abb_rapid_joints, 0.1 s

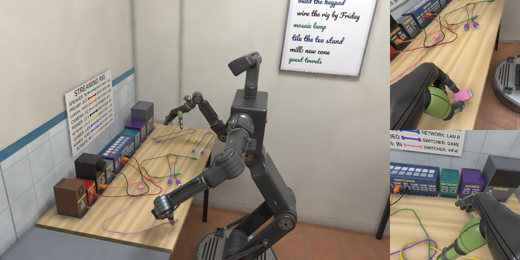R joints 19 17 4 126 29 -100 41, 469 -214 981, 13 46 -88, 95 -30 -2, 96, tips 15 -12 123, 21 106 124, 4 106 125, -13 107 122, -28 104 102. L joints 31 93 -68 81 148 -62 -83, 286 484 853, -25 -22 -94, -66 75 -1, 7, tips 15 -30 125, 16 -60 125, 6 -44 68, -10 -40 61, -21 -40 55. Torso joints 442. Base. Camera -31 1621 1826, 18 -89 -42, -98 -21 4
T_ROB_R: MoveAbsJ [18.5,17.5,4.4,126.5,29.0,-99.5,40.7], vmax, fine, tool0;
T_ROB_R: g_MoveTo 96.0;
T_ROB_R: Set_thumb [15.0,-12.1,123.1];
T_ROB_R: Set_index [21.1,105.7,124.2];
T_ROB_R: Set_middle [4.0,106.4,125.3];
T_ROB_R: Set_ring [-12.5,106.7,121.6];
T_ROB_R: Set_little [-28.2,104.4,102.2];
T_ROB_L: MoveAbsJ [30.9,92.8,-67.9,81.3,148.0,-61.7,-83.4], vmax, fine, tool0;
T_ROB_L: g_MoveTo 7.2;
T_ROB_L: Set_thumb [15.2,-29.6,124.5];
T_ROB_L: Set_index [15.5,-59.9,125.2];
T_ROB_L: Set_middle [6.4,-43.7,68.5];
T_ROB_L: Set_ring [-9.6,-40.2,60.7];
T_ROB_L: Set_little [-20.8,-39.7,54.9];
Set_torso [442.3];
Set_base [0.0,0.0,0.0];

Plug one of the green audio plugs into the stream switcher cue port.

T_ROB_R: Set_thumb [14.9,-12.0,123.1];
T_ROB_R: Set_ring [-12.6,106.7,121.6];
T_ROB_R: Set_little [-28.2,104.3,102.2];
T_ROB_L: MoveAbsJ [32.2,98.5,-66.3,84.5,149.5,-61.6,-80.8], vmax, fine, tool0;
T_ROB_L: g_MoveTo 0.0;
T_ROB_L: Set_thumb [18.9,-43.8,121.0];
T_ROB_L: Set_index [17.9,-47.8,121.4];
T_ROB_L: Set_middle [6.4,-43.7,66.4];
T_ROB_L: Set_ring [-9.7,-40.2,58.4];
T_ROB_L: Set_little [-20.9,-39.7,53.4];
Set_base [0.2,0.0,0.0];
